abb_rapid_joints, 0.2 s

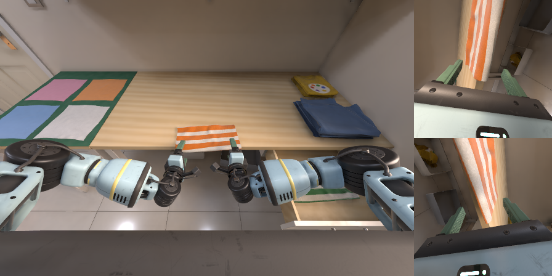R joints 92 28 -115 109 -16 -86 24, 536 -109 783, 94 0 -34, 34 0 94, 86. L joints 96 29 -120 113 -18 -82 28, 523 103 785, 93 -10 -35, -35 0 -94, 88. Torso joints 404. Base. Head 0 52. Camera 190 0 1302, 62 0 -78, 0 -100 0
T_ROB_R: MoveAbsJ [91.9,28.0,-114.6,109.3,-16.1,-85.7,24.0], vmax, fine, tool0;
T_ROB_R: g_MoveTo 86.0;
T_ROB_L: MoveAbsJ [95.7,29.2,-120.2,112.8,-17.7,-82.3,27.8], vmax, fine, tool0;
T_ROB_L: g_MoveTo 88.4;
Set_torso [403.6];
Set_base [0.0,0.0,0.0];
Set_head [0.0,51.5];

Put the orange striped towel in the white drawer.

T_ROB_R: MoveAbsJ [92.3,27.7,-114.4,107.8,-15.4,-84.2,24.1], vmax, fine, tool0;
T_ROB_L: MoveAbsJ [96.2,29.0,-119.8,110.9,-17.0,-80.2,28.0], vmax, fine, tool0;
Set_base [0.2,0.0,0.0];
